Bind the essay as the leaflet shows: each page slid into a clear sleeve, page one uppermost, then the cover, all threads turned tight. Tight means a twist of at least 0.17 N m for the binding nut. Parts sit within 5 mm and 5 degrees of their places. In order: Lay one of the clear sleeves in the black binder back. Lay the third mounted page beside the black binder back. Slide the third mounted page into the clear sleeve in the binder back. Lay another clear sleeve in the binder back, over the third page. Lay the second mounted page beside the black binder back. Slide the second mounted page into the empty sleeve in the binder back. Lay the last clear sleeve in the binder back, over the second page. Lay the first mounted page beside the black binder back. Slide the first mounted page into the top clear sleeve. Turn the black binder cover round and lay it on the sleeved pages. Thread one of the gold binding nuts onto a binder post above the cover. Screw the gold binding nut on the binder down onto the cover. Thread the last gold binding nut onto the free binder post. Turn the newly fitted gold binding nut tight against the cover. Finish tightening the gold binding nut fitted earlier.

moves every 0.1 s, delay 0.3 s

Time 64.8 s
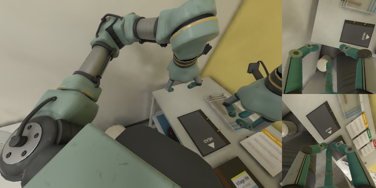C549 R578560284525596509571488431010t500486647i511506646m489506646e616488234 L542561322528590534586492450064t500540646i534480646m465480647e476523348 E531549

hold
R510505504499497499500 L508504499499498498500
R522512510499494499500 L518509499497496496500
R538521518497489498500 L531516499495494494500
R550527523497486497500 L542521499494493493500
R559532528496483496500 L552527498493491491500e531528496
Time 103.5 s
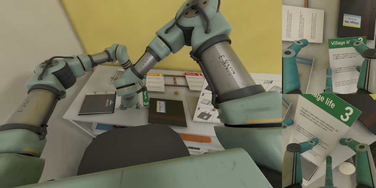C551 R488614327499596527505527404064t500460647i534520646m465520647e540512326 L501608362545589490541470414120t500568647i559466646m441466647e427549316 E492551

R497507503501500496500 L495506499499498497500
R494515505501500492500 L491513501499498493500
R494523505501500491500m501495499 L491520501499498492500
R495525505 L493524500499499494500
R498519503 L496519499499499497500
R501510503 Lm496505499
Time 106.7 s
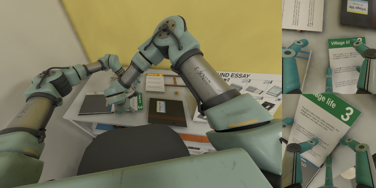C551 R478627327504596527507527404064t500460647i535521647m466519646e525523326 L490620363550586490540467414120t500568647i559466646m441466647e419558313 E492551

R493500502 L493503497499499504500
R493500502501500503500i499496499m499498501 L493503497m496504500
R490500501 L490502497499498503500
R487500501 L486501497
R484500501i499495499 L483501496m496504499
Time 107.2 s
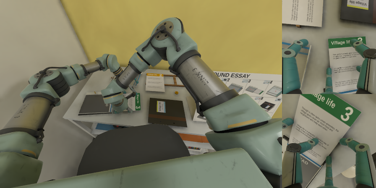C551 R474627327503596527506527404064t500460647i535521647m466520647e524524325 L487620363548587490540468414119t500568647i559466646m442466647e417558312 E492551

R484499501m499499500 L483501496
Re495509500 L488501497m496505499
R495499502
Rm499499500
Lm496505500
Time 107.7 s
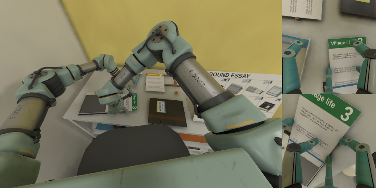C551 R468627327501596528505528404064t500460647i535520647m465520647e521526324 L481621362547588491541469414120t500568647i559466646m441465646e414557311 E492551

hold
Rm498499500
R501499501i498495499 L500500499
R502499498 L500500502
R502499495 L500500504m497505500
R502499493i498496499 L500501507
R502499492 L500500507
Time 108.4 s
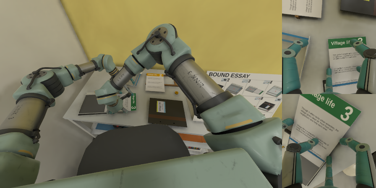C551 R467627327501596528505528404064t500460647i535520647m466520646e520527324 L480621363547588491541469415120t500568647i559466646m441466647e413557311 E492551

R502499493i499499500m499501501 L500500506
R502495495i500503501m499502501 L500493503m502497500
R502487497i501504501 L497481501m503496500
R504477501498498501500 L486470500500496501500m503496500
R509469506496495503500m501501499 L470465500501492501500
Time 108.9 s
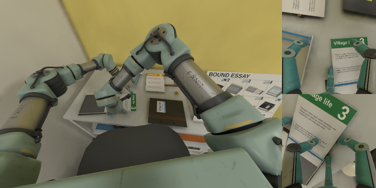C551 R467627325501596528505528404062t500460647i533516646m465518646e520527324 L480621365547588490542468415120t500568647i559466646m438471647e416557312 E492551

R516466512494489506500 L451466500502486502500
R524466519492484510500 L436470500503483502500
R530470525491480513500 L427476500503480502500
R535479528490477515500e588503514 L422484500503479502500
R535490528491477517500 L421494500503478502500
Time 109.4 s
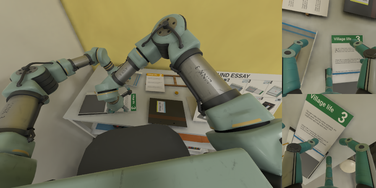C551 R469619326498597525509525404064t500460647i534520647m465520646e527521325 L472611366546589494549469418120t500568647i559466646m441466647e409551309 E492551

R534502527493478517500 L421505501504478502500
R531512525496480517500 L426513500504479501500
R527518522497483515500 L434519500503482501500
R522520517498486512500 L446519500503485500500
R517518513499490510500 L459518499502489500500
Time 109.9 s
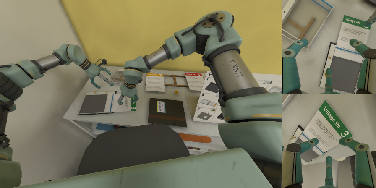C551 R481612336473596508534517408064t500460647i534520647m465520646e560523330 L440606368543590512571474435120t500568647i559466646m441466647e387547295 E492551

R512514508500493507500 L472513499502492500500
hold
R504503501 L494502499
hold
R501499499
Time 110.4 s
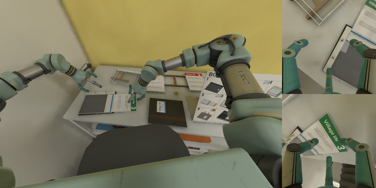C551 R489619343456590498548522415064t500460647i534520647m465520646e578536330 L419614368539589523583476450120t500568647i559466646m441466647e379552286 E492551

hold
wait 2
R501499499 L503498499
L504498500
hold
R502499499
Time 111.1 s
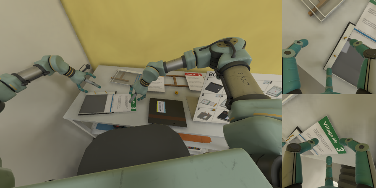C551 R490620344455589498548523415064t500460647i534520647m465520646e579537330 L417615368539589525584477451120t500568647i559466646m441466647e378553285 E492551

hold
hold
hold
R500507498 L501506499
R499515498 L501513499500500501500
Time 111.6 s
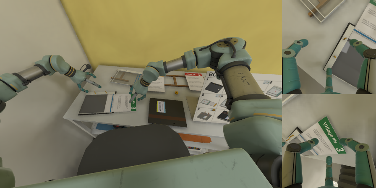C551 R490620344455589498548523415064t500460647i534520647m465520646e579537330 L417615369539589525584477451120t500568647i559466646m441466647e378553286 E492551

R496517498 L501517499
R493511499 L501515499
R491504499 L501509499
R489500498
R487498498
R485497498 L501502499m499499500
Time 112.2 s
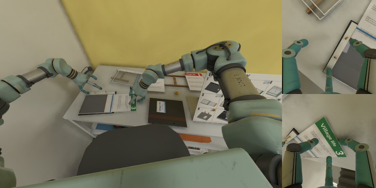C551 R489625343455589498549522416064t500460647i534520647m465520646e577541330 L417620369538589524584477451120t500568647i559466646m441466647e379555286 E492551

R482497498
R478498498
R475499498i496496500
R475499498i495495500e478503503 Lm498501500
R481499498i494494500e484503502 Lm498501501
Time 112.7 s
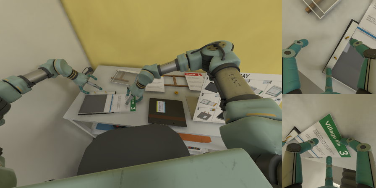C551 R484625343456590498548522415067t500460647i538523647m465520646e572541332 L417620369537590524585478451120t500568647i559466646m442465646e379555287 E492551

Ri493494500e491502501
Ri492493499 Lm498502501
Ri491492499
R498500499i490492499 Lm498503500
Ri494495499 Lm497503500
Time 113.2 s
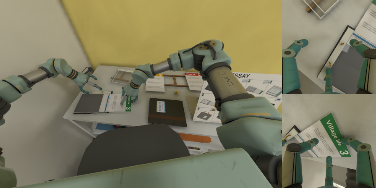C551 R476624343456590498548522415068t500460647i539524647m465520646e565540333 L417620369537590524585479451120t500568647i559466646m442464646e379555287 E492551

hold
Ri500499500
R503499499i501501500
Ri503503500
R502499500i504504500
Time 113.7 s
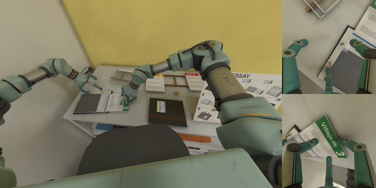C551 R476624343455589498548522415060t500460647i530516646m465520646e565541333 L417620369537590524584479451119t500568647i559466646m442466647e380555287 E492551

hold
hold
Ri501501501 Lm497501500
hold
R499499499
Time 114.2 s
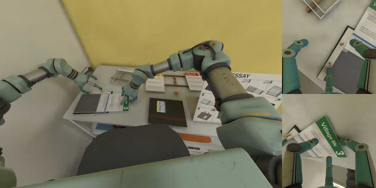C551 R476624343455589498548523415063t500460647i533519646m465520646e565541333 L417620369537590524584479451120t500568647i559466646m441466647e379555287 E492551

R495499498500500501500 Lm496501500
R490498498
R487498498
R484498498
R481498497
R476499496i497498499
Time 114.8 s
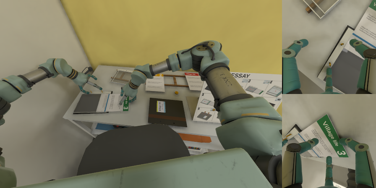C551 R474624343454589498548523415064t500460647i534520647m465520646e564541333 L417620369537590524584479451120t500568647i559466646m441466647e379555287 E492551

R473499497i495496499
R476500497i494494499
R484500498i492492499 Lm499503501
Ri490490499
Ri488488499 Lm501508501
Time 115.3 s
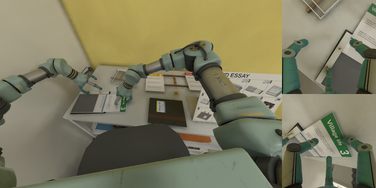C551 R466624342455589498548522415069t500460647i540526647m465520646e557541334 L417620369537590525585479451122t500568647i559466646m439464646e379555287 E492551

Ri487487499 Lm501509502
Ri493494499 Lm501507501
Lm501506501
Ri498498500 Lm501505501
Ri499499500 Lm501505501
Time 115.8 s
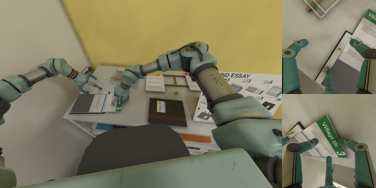C551 R463624342455589498548522415061t500460647i531516646m465520646e554542333 L417620369536590524585479451121t500568647i559466646m439465646e380555287 E492551

R500498499i501500500 Lm501504501
R497499499i501501500
R493499499i502502500 Lm501503501
R489499498i502502500
R486499498i502502500
R484499497i502502500 Lm501502501
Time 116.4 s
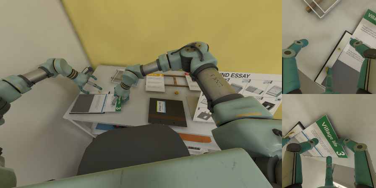C551 R463624342454589498548523415061t500460647i531516646m465520646e554542333 L417620369537590524585479451120t500568647i559466646m441467647e379555287 E492551

R481499497
R479499497i502502500 Lm501501501
R479499498
R485499498i501501501 Lm501501501
hold
